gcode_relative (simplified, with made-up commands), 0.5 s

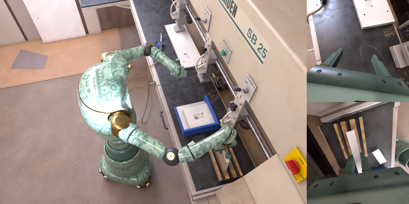R 572 -450 1095, 10 0 -100, -100 1 -10, 17. L 534 232 995, 25 52 -82, 89 -45 0, 85. Base. Camera 118 -921 2379, 10 57 -82, 97 -23 -4

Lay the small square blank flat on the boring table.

T1 G91 G1 X-0.9 Y57.3 Z8.3 A1.0 B-19.3 C2.9 S0.0
